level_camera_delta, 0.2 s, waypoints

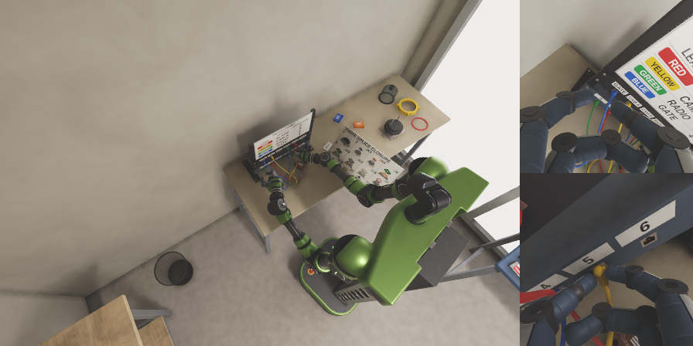R 169 1633 959, -46 63 62, 88 39 26, 0, tips 0 -19 148, 12 7 142, -12 -22 98. L -28 1401 678, -40 55 74, 51 -53 67, 0, tips 0 13 146, 12 -21 146, -12 22 97. Base. Camera 2552, -4 89 45, 100 5 0

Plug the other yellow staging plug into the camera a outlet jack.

R500500500500500500503t500499500i500515501m500500499 L500500500t500500500i500499500m500500500 B500500500
